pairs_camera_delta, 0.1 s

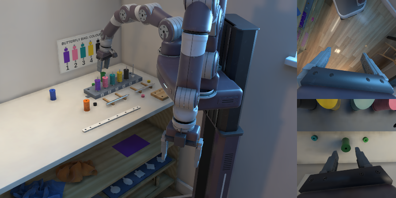R -279 -189 2012, -18 81 55, -55 38 -74, 54. L 101 188 1045, -3 87 49, 95 18 -26, 94. Base. Camera 1704, 4 -88 -48

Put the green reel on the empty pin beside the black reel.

R: position x=-1 y=+17 z=+11 | L: position x=+0 y=+0 z=+0 rotation rx=+0.1 ry=+0.0 rz=+0.0 | base forward=+0 left=+0 turn_left=+0.0
